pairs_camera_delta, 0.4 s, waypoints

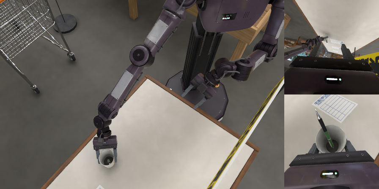R -170 324 1294, 8 96 27, -100 8 -2, 69. L 216 27 1183, -58 67 46, 67 72 -18, 65. Camera 1343, -3 -47 -88

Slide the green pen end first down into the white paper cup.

R: position x=+1 y=+0 z=+2 rotation rx=+0.4 ry=+0.0 rz=-0.5 grip=+31 | L: position x=+0 y=+1 z=+0
